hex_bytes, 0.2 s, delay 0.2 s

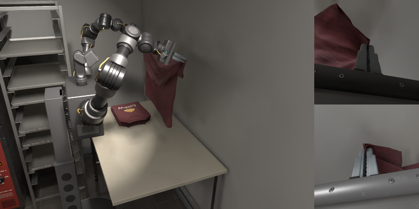R 129 338 1238, 86 44 24, -40 89 -20, 3. L -87 337 1799, 87 44 24, 40 -90 19, 3. Base. Camera 1079, 0 43 90, 100 -1 0

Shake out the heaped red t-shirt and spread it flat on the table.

800800800800800800FFF800800800800800800FFF800800800
